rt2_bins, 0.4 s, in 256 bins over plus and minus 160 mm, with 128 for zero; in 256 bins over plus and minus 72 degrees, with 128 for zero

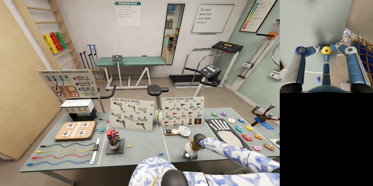R 253 -272 18, 2 0 -100, -87 49 -1, 23, tips 0 -19 146, 17 9 145, -17 10 146. Base. Camera 26 138 852, 78 -12 -61, -15 -99 0

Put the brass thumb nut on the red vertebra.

0 133 139 167 128 128 132 241 128 130 127 128 128 128 129 127 128 128 128 128
